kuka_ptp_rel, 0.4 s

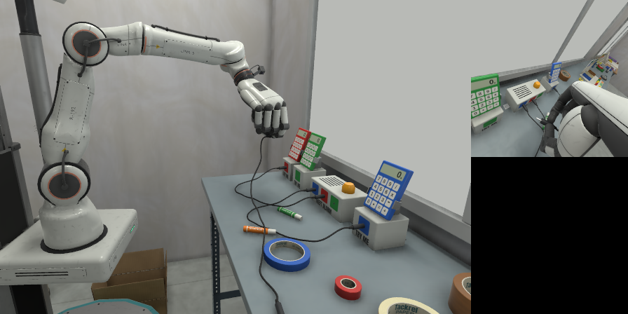R joints -25 9 89 -62 85 65, 641 137 204, 10 7 -99, 59 -80 1, 0, tips 25 54 153, 26 78 156, 10 64 89, -15 61 79, -31 59 72. Torso joints 342. Base. Camera 493 -757 401, 4 96 -27, 100 -4 0

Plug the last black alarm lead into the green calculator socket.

PTP_REL {A1 -5.04, A2 12.03, A3 -3.84, A4 -4.35, A5 7.51, A6 18.70}
